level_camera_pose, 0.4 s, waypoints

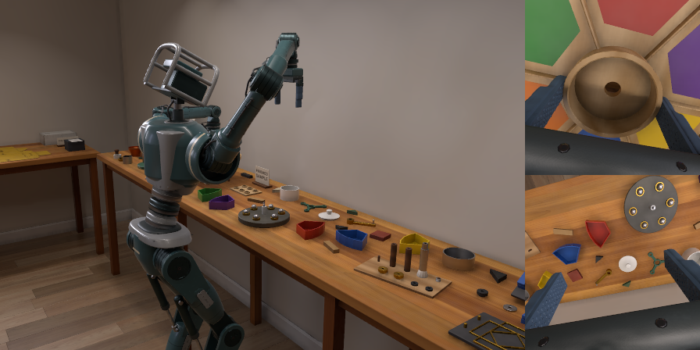R 91 181 1740, 0 100 0, -58 0 81, 110. L -247 509 2443, -1 100 0, -55 -1 83, 98. Base. Camera 1530, 0 25 97, 100 0 0
R523545685500600500442500581110 L438627861499600500445499583098 B500500500

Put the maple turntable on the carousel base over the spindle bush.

L451626832499600500454500589088
